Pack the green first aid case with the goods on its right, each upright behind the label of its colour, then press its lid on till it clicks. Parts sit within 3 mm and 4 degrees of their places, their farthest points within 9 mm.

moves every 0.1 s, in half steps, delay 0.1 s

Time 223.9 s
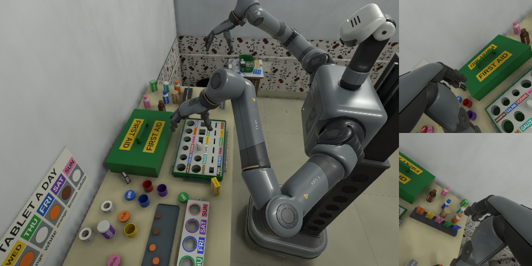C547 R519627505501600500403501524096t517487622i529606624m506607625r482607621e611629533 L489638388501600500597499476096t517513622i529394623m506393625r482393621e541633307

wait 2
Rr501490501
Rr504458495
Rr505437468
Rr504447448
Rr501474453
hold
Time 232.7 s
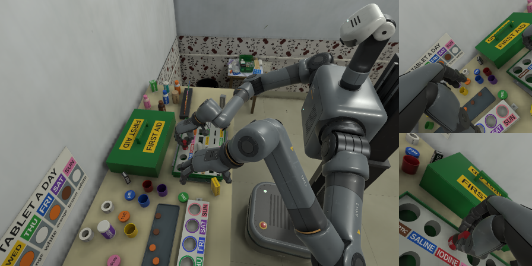C547 R478693417499600501401499513011t517534624i525561624m506561625r486543557e562661482 L500638337501600500597500476096t517513622i529394623m506393625r482393621e575649287

R500500500t500499500i500501500m500501500
Rt500498500i500502500m500502500
Rt500498500i500503500m500502500
Rt500493499i501506500m500506499r500499502
Rt500491499i501508500m500507499r500499505
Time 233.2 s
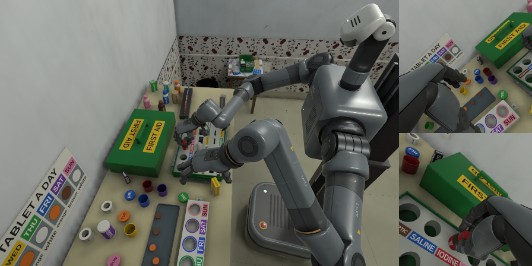C547 R478693417499600501401499513016t517531624i525564624m506564625r486543557e562661482 L500638337501600500597499476096t517513622i529394623m506393625r482393621e575649287

Rt500493499i500505500r500497507
Ri500502500r500498507
R500496500t500499500r500499505
R500480500
R498462504t500497500i500503500m500503500
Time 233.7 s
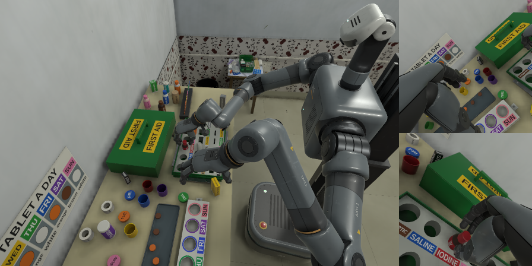C547 R478693417499600501401499513031t517523623i526570624m506571624r487540565e562661482 L500638337501600500597499476096t517513622i529394623m506393625r482393621e575649287

R483452529t500496500i500504500m500504500r500500501
R468456559500498500500
R457470581e503474538
R453484590
R451490594498498500500
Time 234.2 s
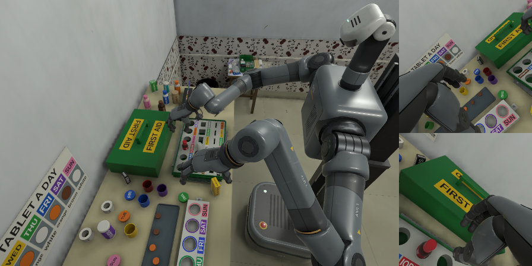C547 R472683427499600501401499512038t517520623i526574625m506574624r487540567e561656487 L500638337501600500597500476096t517513622i529394623m506393625r482393621e575649287

R451494594
R453494592500498500500
R453494592500498500500
R451494592500498500500
R451494592500498500500
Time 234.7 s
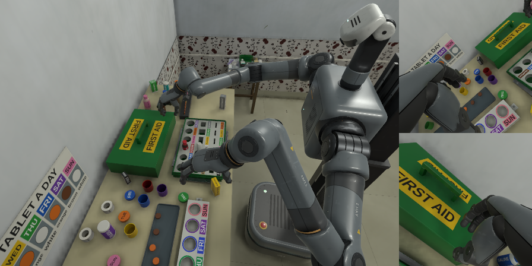C547 R459681453500600500400500510039t516519623i526574625m506575624r487540567e562651493 L500638337501600500597500476096t517513622i529394623m506393625r482393621e575649287

R451494590498498500500
R453494590
R459496579500498502500
R466498567
R474508545
